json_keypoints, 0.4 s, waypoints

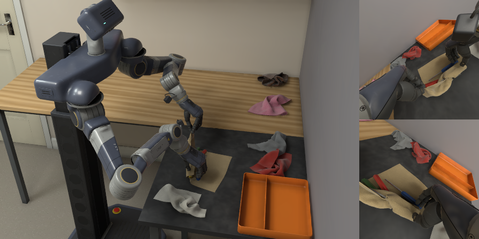R 425 -22 46, -17 16 -97, 97 18 -14, 22, tips 15 28 124, 21 66 125, 4 65 125, -13 67 122, -28 68 110. L 375 143 128, 0 -9 -100, -100 4 0, 0, tips 16 -43 125, 24 -51 126, 4 -46 124, -13 -47 122, -27 -49 109. Base. Camera 761 -1295 1129, -25 81 -54, 96 29 -1
{"right": {"points": [444.8, -41.0, 162.7, 404.0, -26.0, 48.9, 445.3, -18.5, 43.0], "thumb": [15.0, 28.1, 123.9], "index": [20.8, 65.7, 125.4], "middle": [3.6, 65.4, 125.3], "ring": [-12.6, 66.6, 121.6], "little": [-27.6, 68.2, 109.6]}, "left": {"points": [375.6, 154.2, 247.8, 365.1, 143.6, 128.3, 385.1, 142.8, 128.3], "thumb": [16.4, -42.6, 124.5], "index": [23.9, -51.1, 126.0], "middle": [4.1, -45.7, 124.5], "ring": [-12.8, -46.6, 121.8], "little": [-27.1, -48.9, 109.3]}, "base": [0.0, 0.0, 0.000]}

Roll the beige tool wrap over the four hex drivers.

{"right": {"points": [444.2, -38.7, 152.7, 403.9, -24.3, 38.6, 445.5, -16.8, 32.9], "thumb": [15.1, 27.2, 124.0], "index": [21.3, 65.7, 125.4], "middle": [3.6, 65.3, 125.4], "ring": [-12.6, 66.5, 121.6], "little": [-27.5, 67.9, 109.6]}, "left": {"points": [375.7, 153.7, 248.1, 364.9, 144.1, 128.6, 384.9, 143.2, 128.5], "thumb": [17.2, -63.9, 114.6], "index": [19.6, -36.0, 120.1], "middle": [4.8, -41.8, 121.6], "ring": [-12.8, -46.5, 121.8]}, "base": [-0.3, 0.0, 0.000]}
